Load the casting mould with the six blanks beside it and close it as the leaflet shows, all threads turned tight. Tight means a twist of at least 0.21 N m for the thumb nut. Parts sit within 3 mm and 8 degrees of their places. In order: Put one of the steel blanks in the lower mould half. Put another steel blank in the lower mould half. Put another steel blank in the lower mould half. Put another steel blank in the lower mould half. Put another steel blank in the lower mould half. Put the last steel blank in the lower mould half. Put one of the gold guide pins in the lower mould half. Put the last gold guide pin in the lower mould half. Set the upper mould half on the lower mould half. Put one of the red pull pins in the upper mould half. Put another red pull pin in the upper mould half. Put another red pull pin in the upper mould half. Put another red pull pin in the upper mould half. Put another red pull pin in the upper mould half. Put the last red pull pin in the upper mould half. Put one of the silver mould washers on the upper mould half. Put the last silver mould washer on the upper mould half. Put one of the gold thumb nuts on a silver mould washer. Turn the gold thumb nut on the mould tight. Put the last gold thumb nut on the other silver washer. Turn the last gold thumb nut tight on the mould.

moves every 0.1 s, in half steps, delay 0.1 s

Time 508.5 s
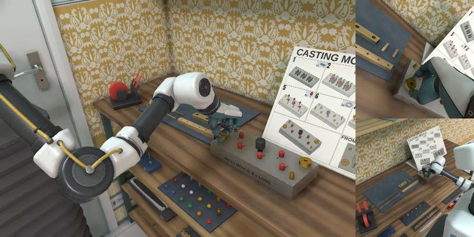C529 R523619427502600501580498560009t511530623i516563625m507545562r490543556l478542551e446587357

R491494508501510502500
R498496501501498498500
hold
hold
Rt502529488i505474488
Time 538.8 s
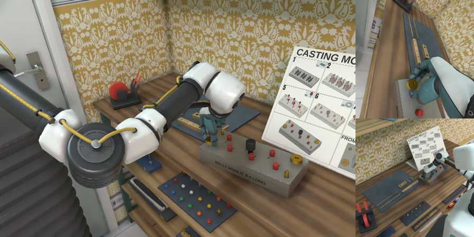C529 R513618424499600503481497598019t510529624i525562625m505563625r490543556l478542551e457573352

R498496501500500500500
hold
Rt517533486i496484494
hold
hold
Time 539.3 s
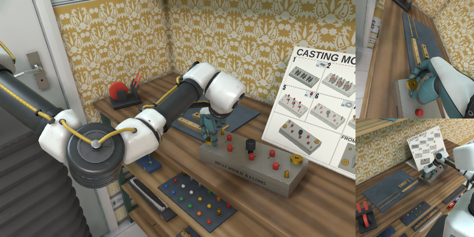C529 R513618424499600503482497598019t510528624i524562625m505562625r490543556l478542551e457574352

Ri497484494m500486493
Rt509516496i498492498m500493498
R496496501t500499500i500501500m500501500
Rt500498500i500502500m500502500
Rt500496500i500504500m500504500
Rt503490500i500512500m500512500r500499502l500499502
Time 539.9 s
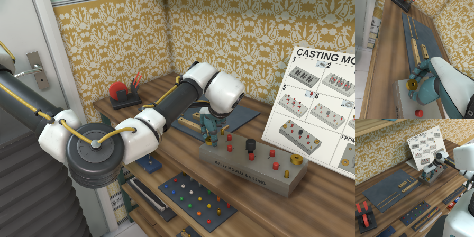C529 R513618424499600503482497598023t509526624i524564625m505564625r490543556l478542551e457574352

Rt505490500i500510500m501511500r500499503l500499503
Rt504494500i499507500r500498507l501498506
Rt503500500m501502500r500499506l500499504
Rm501500500
Rr500500502l500500502
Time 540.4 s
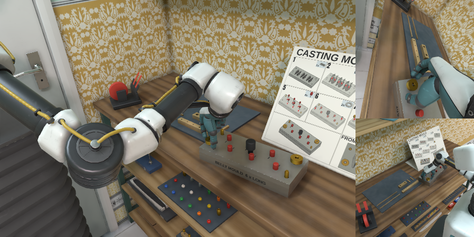C529 R513618424499600503482497598044t515517624i524575625m506575625r490540563l478540556e456573352

Rt500501500r500500502
Rr500500502
Rr500500502l501500501
hold
Rl500500501
R498484499l500499501
R496464501
R476454509500490500500
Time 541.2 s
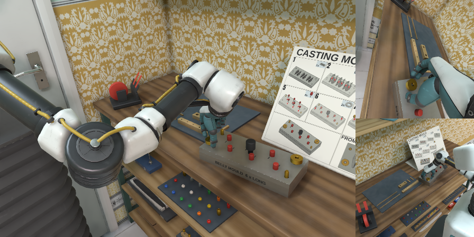C529 R513616424499600503483497598042t515518624i523575625m506575625r490540566l478539559e457573352

R447454522501476498500
R427462532501466498500
R421472534500462500500
R430478531500466500500
R449484522500476500500
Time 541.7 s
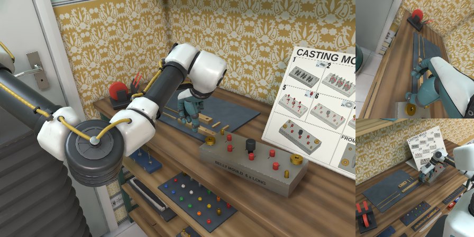C529 R497607431500600503458497591042t515518624i523575625m506575625r490540566l478539559e457572351

R471492512500486500500
R488494505
hold
hold
hold
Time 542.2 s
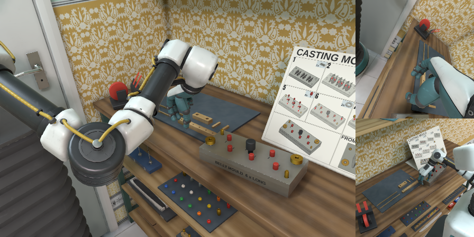C529 R492606433500600503450497586042t515518624i523575625m506575625r490540566l478539559e457574354

hold
R498498501
hold
R498498501
hold
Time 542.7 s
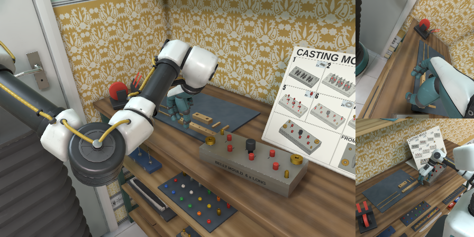C529 R492606433499600503450497586042t515518624i523575625m506575625r490540566l478539559e457574354

hold
hold
hold
hold
hold
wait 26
done
